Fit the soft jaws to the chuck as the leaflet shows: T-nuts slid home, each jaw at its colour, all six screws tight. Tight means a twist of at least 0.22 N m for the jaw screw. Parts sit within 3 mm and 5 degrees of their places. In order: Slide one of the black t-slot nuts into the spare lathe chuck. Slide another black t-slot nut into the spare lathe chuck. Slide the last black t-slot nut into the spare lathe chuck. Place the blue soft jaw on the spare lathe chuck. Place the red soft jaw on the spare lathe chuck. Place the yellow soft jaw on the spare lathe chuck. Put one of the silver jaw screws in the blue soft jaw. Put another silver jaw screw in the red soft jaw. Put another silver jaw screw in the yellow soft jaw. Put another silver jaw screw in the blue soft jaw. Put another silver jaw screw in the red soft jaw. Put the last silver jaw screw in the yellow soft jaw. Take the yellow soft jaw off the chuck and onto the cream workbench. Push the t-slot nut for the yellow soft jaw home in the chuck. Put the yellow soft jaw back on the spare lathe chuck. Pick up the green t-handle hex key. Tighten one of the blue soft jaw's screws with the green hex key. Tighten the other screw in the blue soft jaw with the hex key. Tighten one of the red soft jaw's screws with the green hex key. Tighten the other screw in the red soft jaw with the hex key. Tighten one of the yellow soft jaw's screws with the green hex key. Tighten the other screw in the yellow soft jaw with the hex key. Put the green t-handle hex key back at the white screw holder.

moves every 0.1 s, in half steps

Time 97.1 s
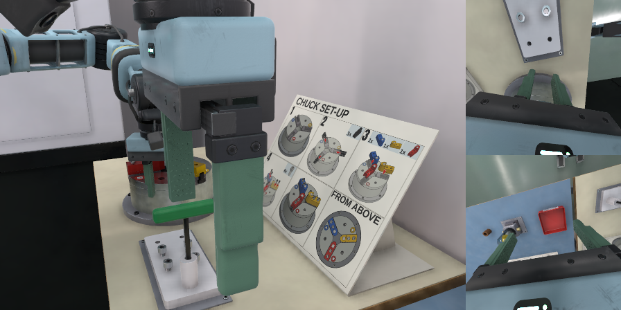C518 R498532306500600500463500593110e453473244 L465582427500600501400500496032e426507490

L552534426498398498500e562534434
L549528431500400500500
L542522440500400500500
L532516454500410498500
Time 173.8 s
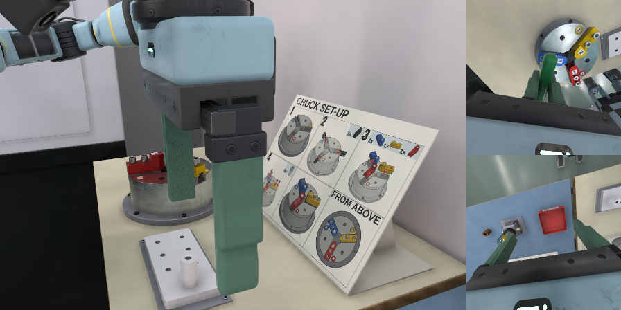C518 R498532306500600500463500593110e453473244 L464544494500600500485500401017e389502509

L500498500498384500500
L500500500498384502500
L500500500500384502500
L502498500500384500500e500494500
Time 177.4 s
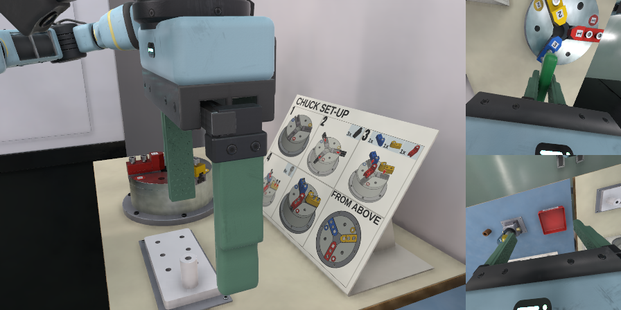C518 R498532306500600500463500593110e453474243 L464546494500600500401500485017e389504509

L500500500500612500500
L500500500500612500500
L500500498500608500500
L498500498500592500500
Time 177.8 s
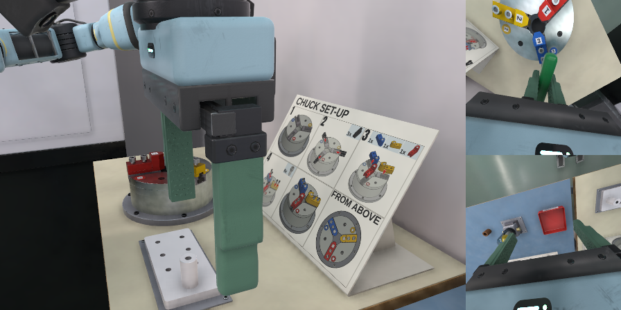C518 R498532306500600500463500593110e453473244 L464546494500600500423500564017e389504509

L498500498500570500500
L500500498500540500500
L500500498500516500500
hold
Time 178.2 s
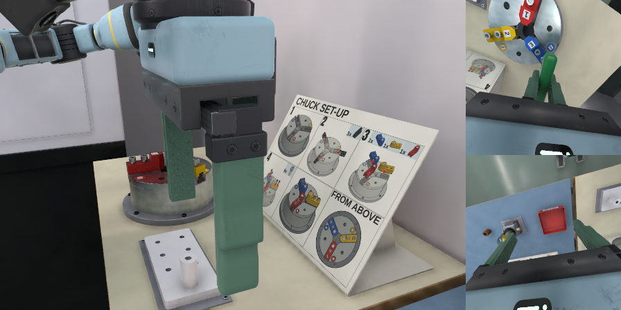C518 R498532306500600500463500593110e453473244 L464546494500600500446500584017e389504509

hold
L500500500498490500500
L500498500498476500500
L498490498500478500500
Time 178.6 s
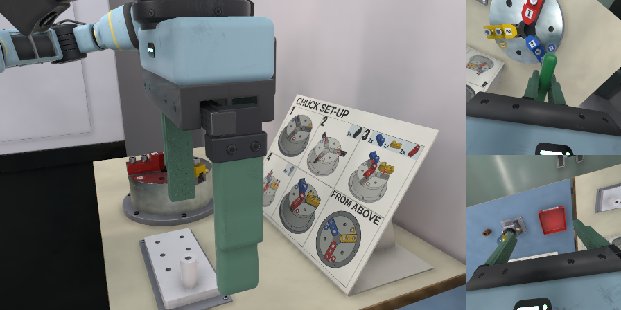C518 R498532306500600500463500593110e453473244 L464546494500600500439500580017e389504509

L498480498500480500500e498486500
L500474498498460500500
L500474500498434500500
L502482500500414500500
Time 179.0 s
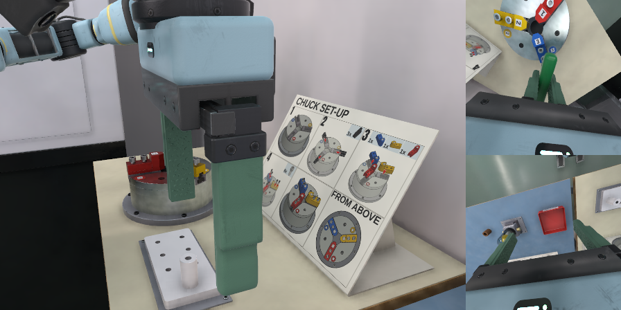C518 R498532306500600500463500593110e453473244 L463541494500600499417500556017e389502509

L502490498500404500500
L501496496500400500500
L501498496498398500500e502492500
L501500496498398500500
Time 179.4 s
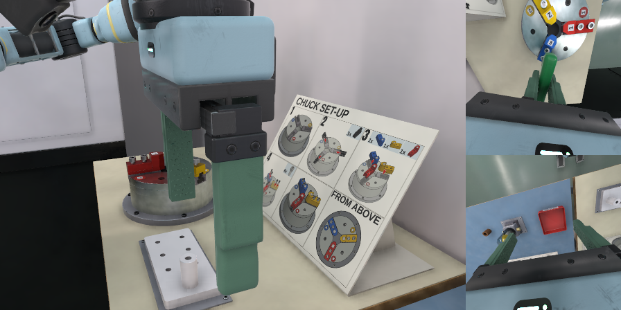C518 R498532306500600500463500593110e453473244 L464540493500600500401500484017e390501509

L501498496500398500500
L503498495500398500500
L503500495498398500500
L503500493498398500500
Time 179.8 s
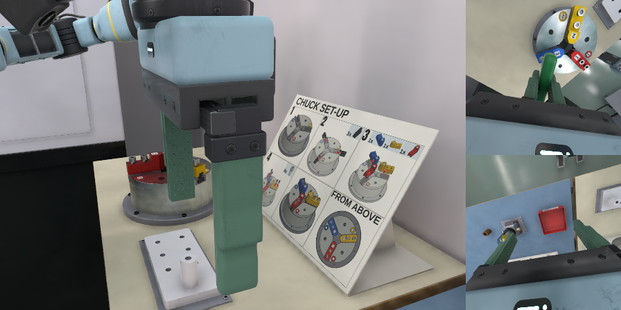C518 R498532306500600500463500593110e453473243 L464540492500600500442500419017e390501509

L503500493498398500500e504492497
L503500493500398500500
L503498493500396500500
L503502493498396502500
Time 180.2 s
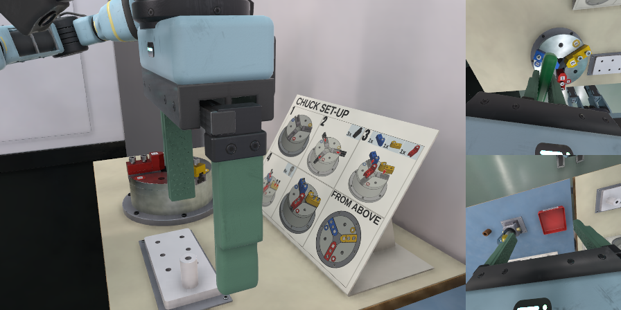C518 R498532306500600500463500593110e453473244 L465540490501600500516500401017e391500508

L503498495498398502500
L501498496498398500500
L501500496500398500500e500492500
L501500496500398500500
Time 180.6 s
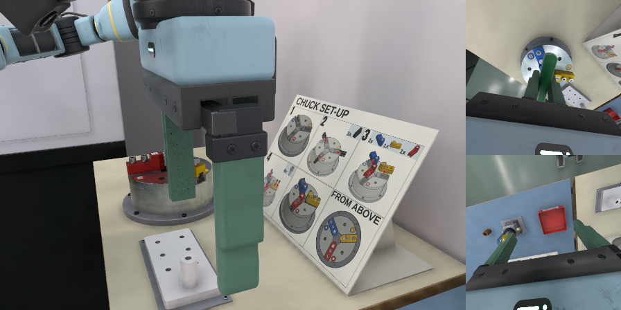C518 R498532306500600500463500593110e453473244 L465540489500600500581500442017e392499508

L501498496498398500500
L502498498498398500500
L502500498498404502500
L502500498498426500500
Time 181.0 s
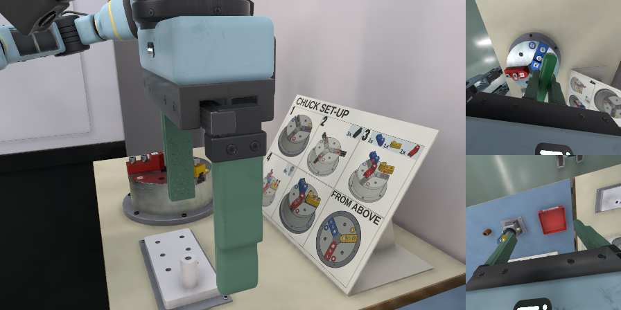C518 R498532306500600500463500593110e453473244 L466540489500600500599500515017e392499508

L500500498500452500500
L498500500500476500500
L500500500500492500500
hold
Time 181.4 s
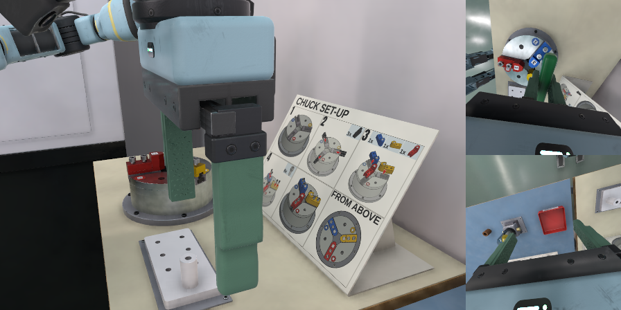C518 R498532306500600500463500593110e453473244 L466540489500600500593500537017e392499508

hold
L489506496
L478514492
L483514493
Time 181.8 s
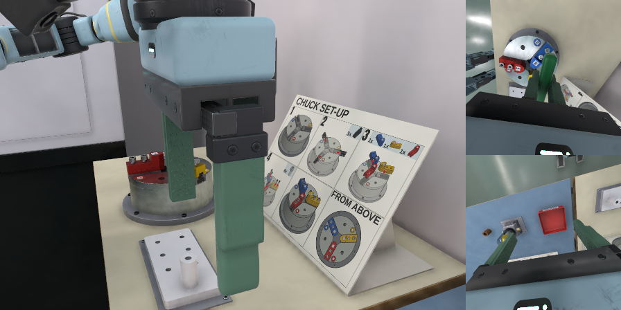C518 R498532306500600500463500593110e453473244 L464542488500600500593500537017e390500509

L493510497
L500508500
L500506500
L500506500e500494500
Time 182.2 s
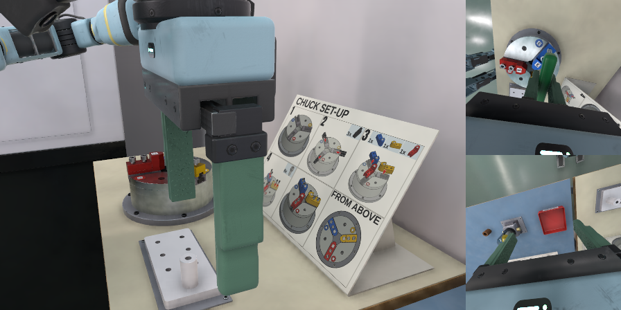C518 R498532306500600500463500593110e453473244 L463544487500600500593500537017e389501509

L500508500
hold
hold
hold
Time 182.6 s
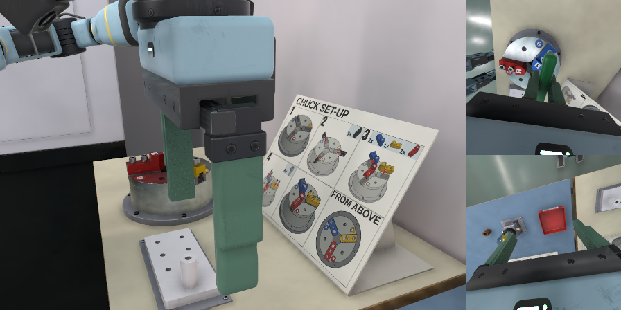C518 R498532306500600500463500593110e453473244 L463545487500600500593500537017e389500509

L500500500500546500500
L500500500500592500500
L502500500500606498500
L502500500500608498500
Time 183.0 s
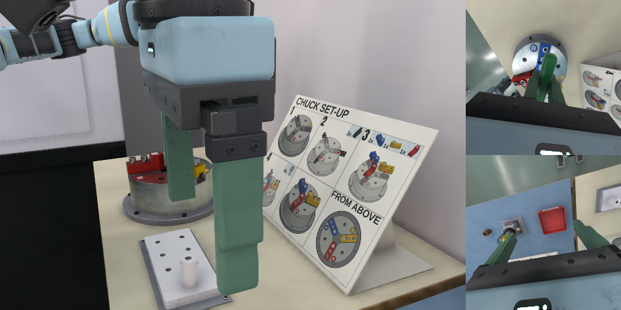C518 R498532306500600500463500593110e453473244 L463545487500600500596500473017e389501509

L502500498502608500500e502498500
L502500498502608500500
L500500500500608498500
L500500500500608498500
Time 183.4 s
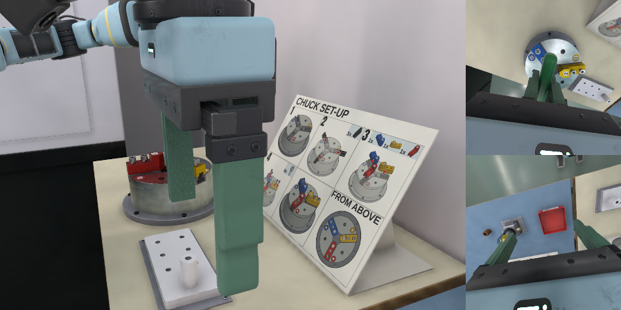C518 R498532306500600500463500593110e453473244 L463545487500600500545500411017e390501509

L500500498500608498500e500498500
L500500498502608500500
L500500498500608500500
L500500500500608500500
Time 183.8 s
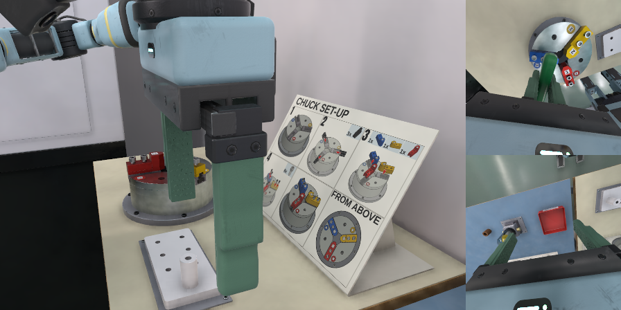C518 R498532306500600500463500593110e453473243 L463545487500600500464500407017e390502509

L500500500500608500500
L500500498500608500500e500498500
L500500498500608500500
L500500498500610500500
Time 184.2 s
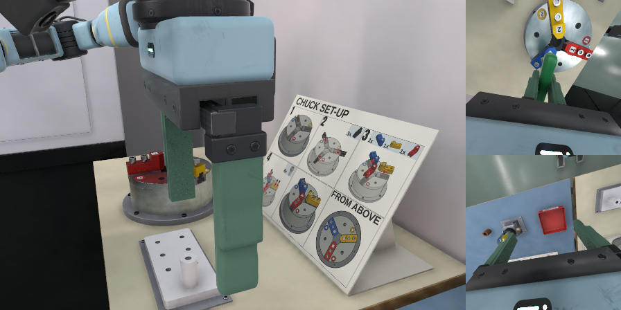C518 R498532306500600500463500593110e453473243 L463545487500600500407500464017e390502509

L498500500500610498500
L498500500500608498500e496498501
L500500500500608500500
L500500500502608500500
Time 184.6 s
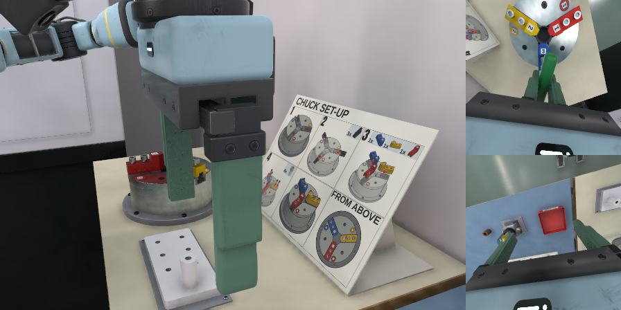C518 R498532306500600500463500593110e453473243 L463545487500600500411500545017e390502509

L500500500502608500500
L500500500500608500500
L500500500500608500500e498498500
L500498500500602498500
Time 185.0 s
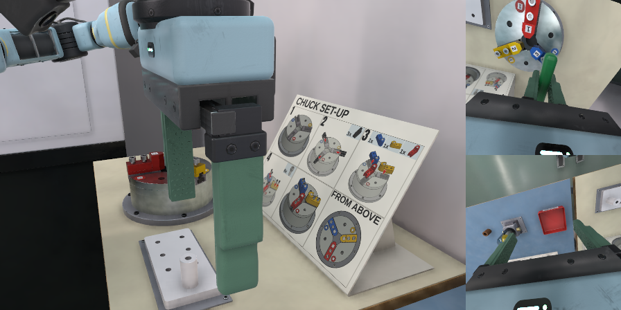C518 R498532306500600500463500593110e453473243 L463545487500600500472500596017e390503509

L500490500500562498500
L500482500500512500500
L500484498500454500500
L500494498500408500500
